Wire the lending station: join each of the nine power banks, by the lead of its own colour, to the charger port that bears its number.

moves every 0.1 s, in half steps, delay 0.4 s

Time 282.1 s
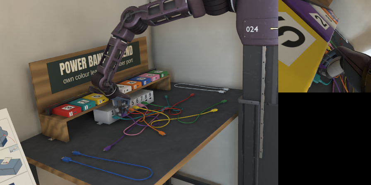C517 R473617553503600503564496577010t511527604i520550605m506551605r492536547l482535543e496520539

R490500500506500497500t508536480i495481492m497479489
R486500500504500499500i494483492m497478488
R484500498
R482500499t508536479m497479488
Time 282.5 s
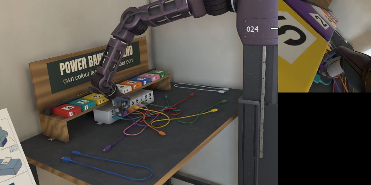C517 R473617553505600505564493577009t511528604i522550605m507551605r492536547l482535543e496522537

hold
R484500500
hold
hold
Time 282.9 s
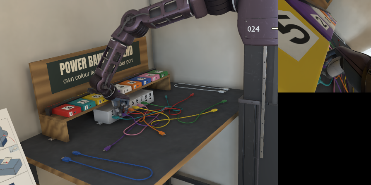C517 R473617553507599508564490576009t509529604i526549605m505552606r492536547l482535543e495524535

R483500497502496500500
R483500497504496497500
R483500497498498502500
R484500498491498509500
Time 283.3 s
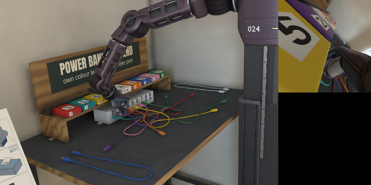C517 R472617553507599508564490576008t508530603i525549605m507553606r492536547l482535543e495524535

R484500498493496507500
R483500497498496502500
hold
R483502497500498500500
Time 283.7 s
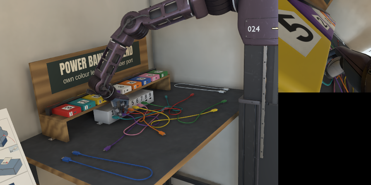C517 R472617553507599508564489576008t508531603i525550605m507554606r492536547l482535543e495523535

Rt509533481i491481492
hold
hold
R483502497502496500500
